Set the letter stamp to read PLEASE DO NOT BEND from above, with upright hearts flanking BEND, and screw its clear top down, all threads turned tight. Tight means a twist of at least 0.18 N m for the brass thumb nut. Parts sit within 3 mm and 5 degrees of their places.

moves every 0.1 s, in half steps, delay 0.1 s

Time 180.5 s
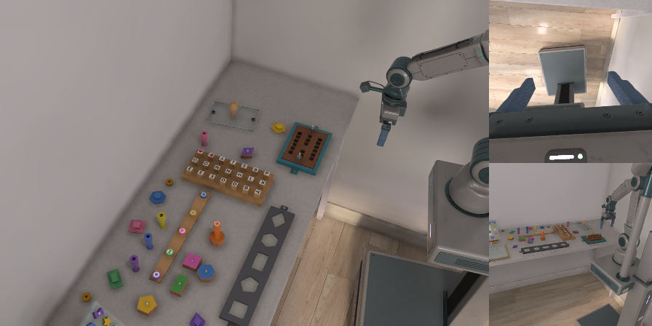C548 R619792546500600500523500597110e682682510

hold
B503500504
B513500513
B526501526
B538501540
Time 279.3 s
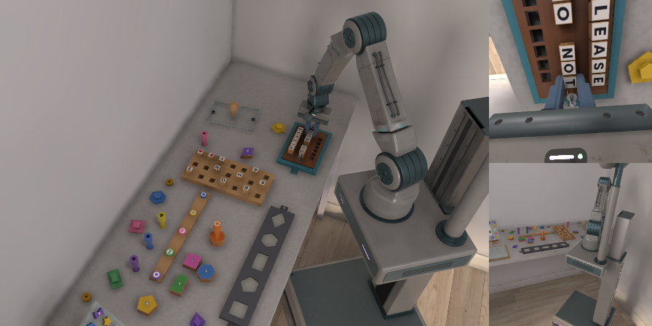C548 R575846595499600500407500538018e590710558

R501500502502500499510
hold
hold
hold
R499494498
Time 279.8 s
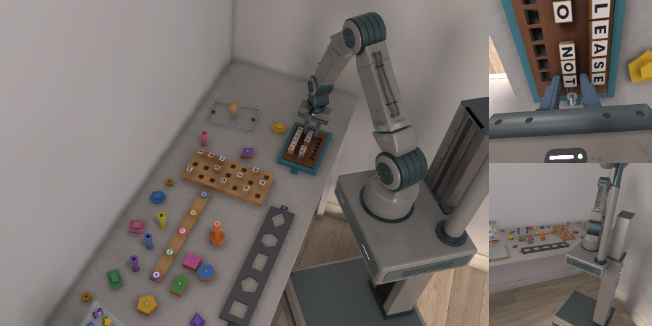C548 R575846595500600500408500538028e589710557

R499484498
R495468498
R482448494
R462442485500502500500
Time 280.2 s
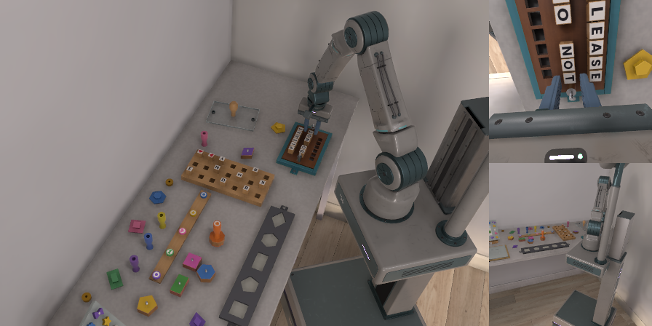C548 R574840595500600500408499538028e590705553

R430456472
R405476463499502498500e449494456
R393492462499504498500e439506462
R395498459e441512468
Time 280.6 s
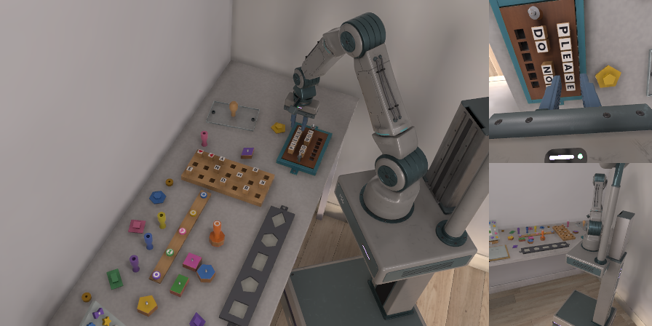C548 R556834588500600500408500540028e581703544

R395500461e446514468
R395500459501502502500e447518470
R395502459501504502500e447520470
R395500461500504500500
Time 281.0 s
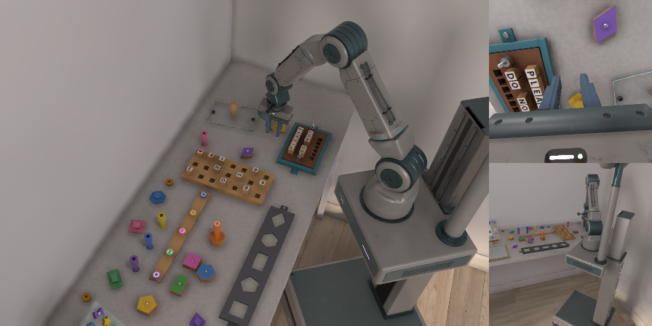C548 R534834579500600500409500542028e570707537

R395500461500504500500
R395500459
R396500458500502500500
R395500461500502500500
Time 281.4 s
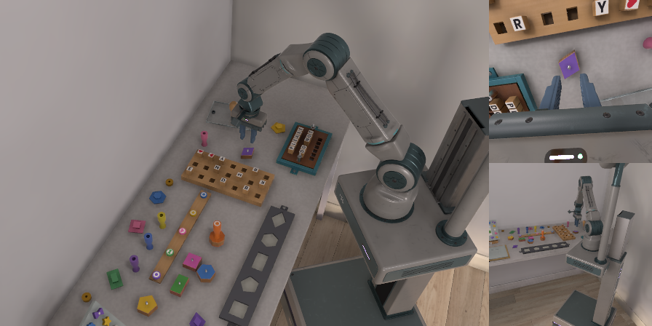C548 R509833570501600500410501544028e559713531

R395502461501504502500
R400506461
R413516467
R434526475500502500500
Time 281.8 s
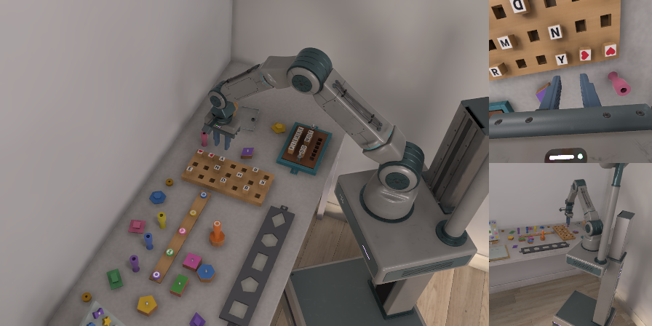C548 R489836562500600500411500545028e549722527

R464530487
R490524496e485520495
R500512500
hold
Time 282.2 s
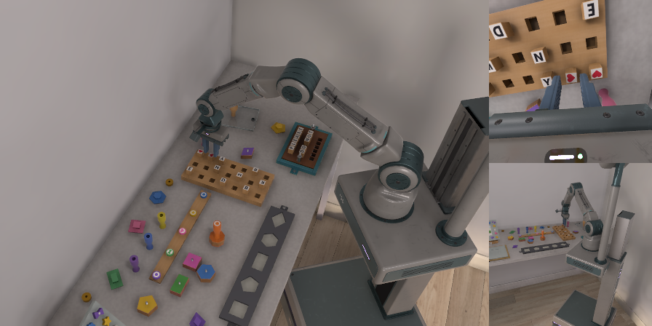C548 R486840561500600500411500546028e545727525

R500500500
hold
R500504500
R500516500
R500524500498498501500
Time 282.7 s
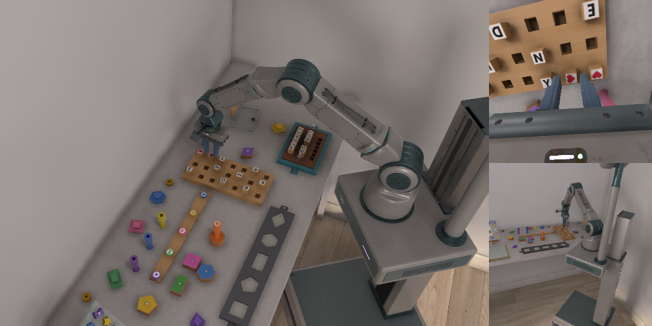C548 R486841561500600500411500546028e544728526

R500526500
R500520500
R500512500
hold
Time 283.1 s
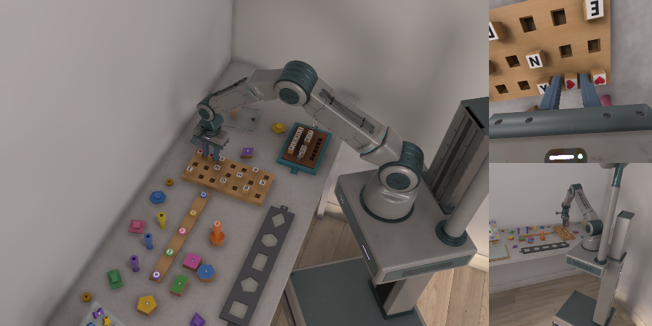C548 R486845561500600499411500545028e543730527

hold
hold
R500500500500500500472
hold
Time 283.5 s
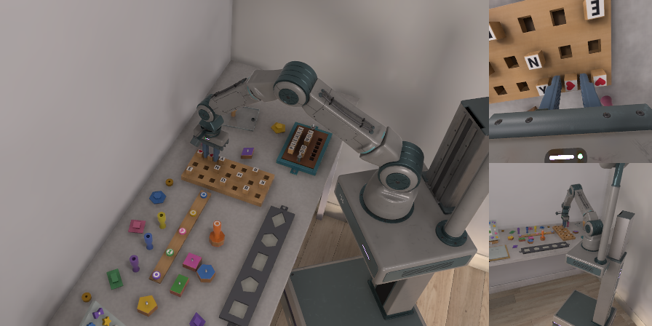C548 R486846561500600500411500545020e543730527

hold
hold
R500494500
R500484500
R500466500500504500500
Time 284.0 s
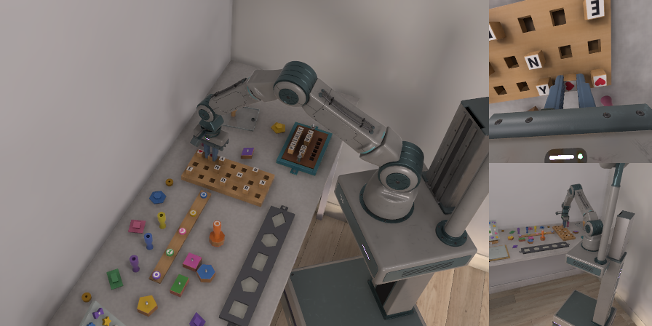C548 R486845561500600499411500545018e544729527

R502442499500514500500
R513430501500524500500
R545440503500532500500
R574460506500538500500
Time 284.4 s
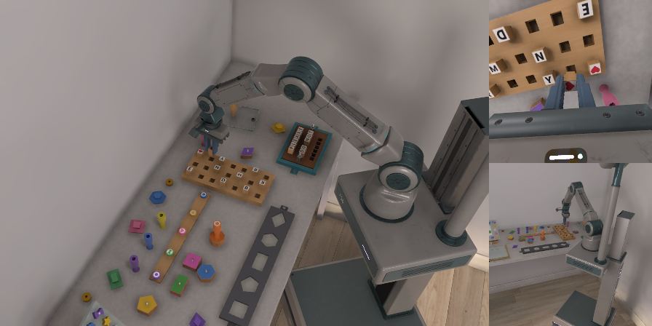C548 R488833561500600500417500556018e549721524

R591478506500540500500
R596492508500538500500
R596500508499538498500e534462488
R596500508499538498500
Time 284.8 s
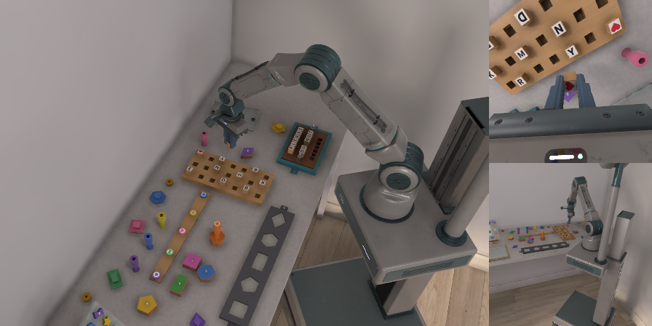C548 R507829563499600500436499577018e558710522

R595500504500538500500
R598500507500538500500
R598500507499538498500
R596500506499538498500
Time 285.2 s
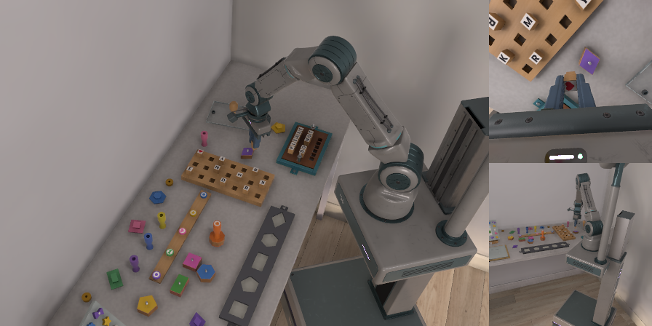C548 R530830564499600500464500593018e566703522

R596500506501538497500
R596500508500538500500
R596500508500538500500
R598500507500538500500
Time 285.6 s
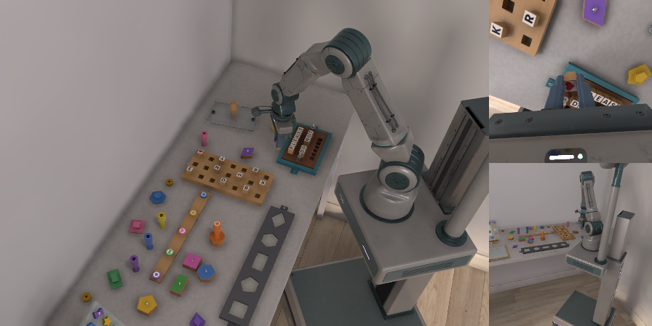C548 R550830566499600500491500600018e574698523

R597500505499538498500
R593506505499538498500
R583518507500534500500
R565528506500530500500
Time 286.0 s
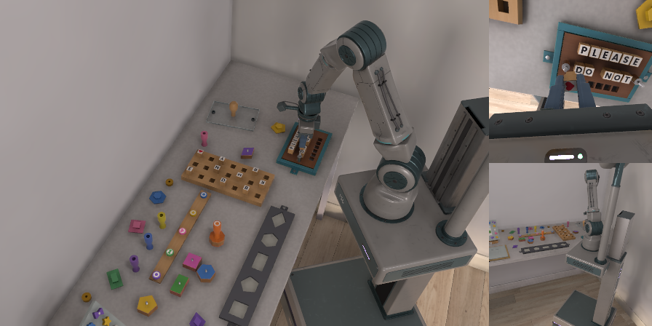C548 R568831567500600500515500599018e582695527

R536530503499522498500
R513526499499530498500e480516515
R500514500500564500500e470514495
R500504500500598500500e466510481
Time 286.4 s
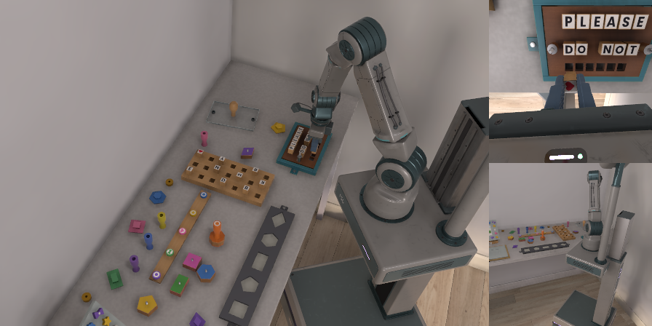C548 R575836567500600500546500589018e579698530

R498498501502612499500
R498498501502612499500
R500500500500612500500
R500500500500614500500
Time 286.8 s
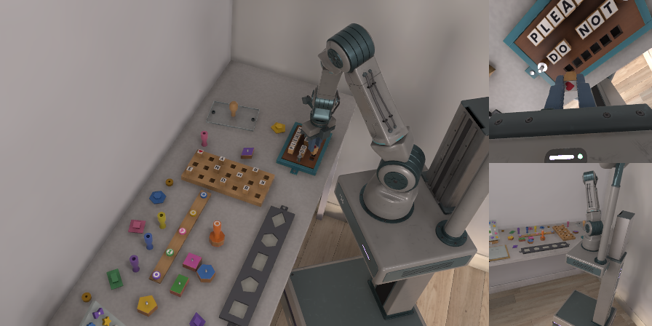C548 R574836567500600500593500537018e571701525

R500500500500614500500
R500500500500596500500
R500500500500554500500
hold
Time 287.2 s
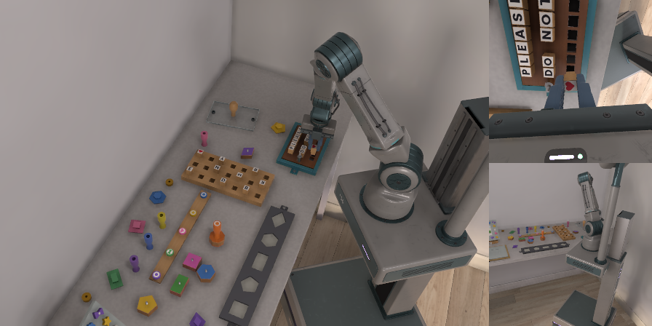C548 R574836567500600500593500464018e565704521

hold
R500510500500500500500
R502520499
R500530500
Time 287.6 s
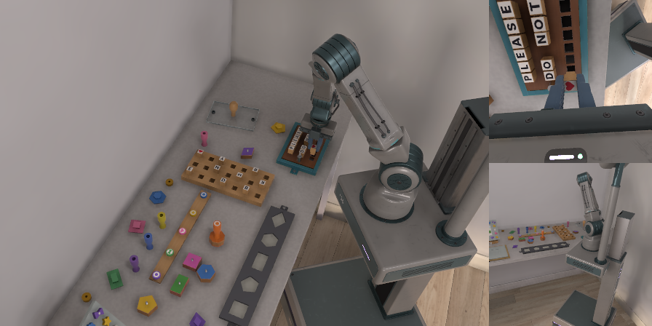C548 R574838567500600500592500462018e564705523

R499534498
R500530500500502500500
R500524500e490516517
R500520500e491514515
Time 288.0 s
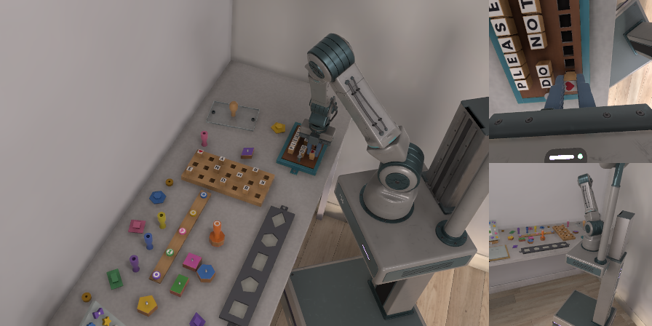C548 R574845567500600499592500461018e562709528

R500518500e493510514
Re497504510
hold
hold
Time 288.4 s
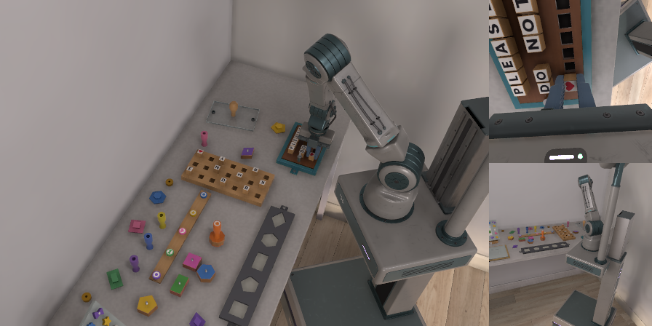C548 R574847567500600500592500461018e562710530

R500500500
hold
hold
hold
R500500500500500500510
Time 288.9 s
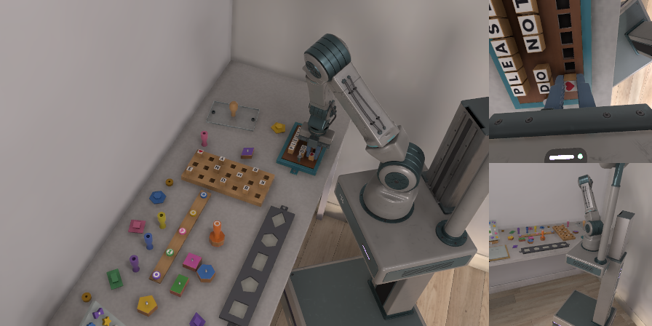C548 R574847567500600500592500461018e562710530

hold
hold
R500492500
R501480497
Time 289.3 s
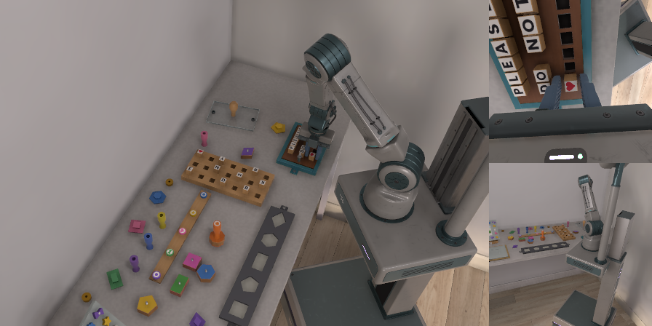C548 R574846567500600500592500461028e562709529

R496464495500488500500
R490448491500476500500
R476450484502468499500
R463462474500464500500
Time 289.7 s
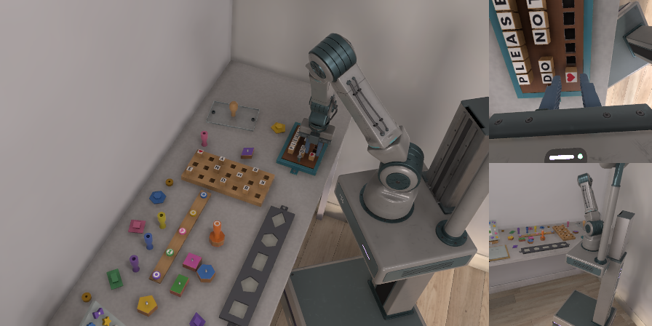C548 R573838566500600500596500471028e565703520

R452478468500462500500
R446488464500462500500
R445496462500460500500
R445500462500460500500
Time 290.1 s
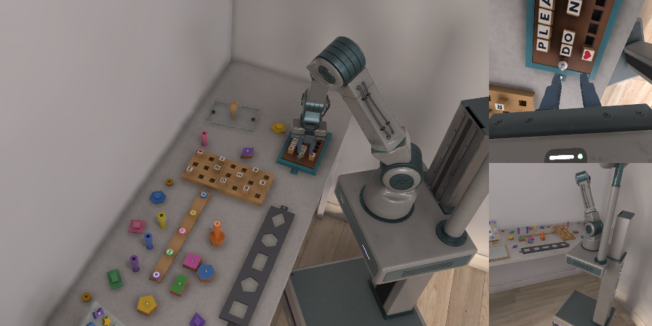C548 R561834558500600500600500503028e566700512

R445500462500462500500
R445500460500462500500
R445500462500462500500
R447500461500462500500
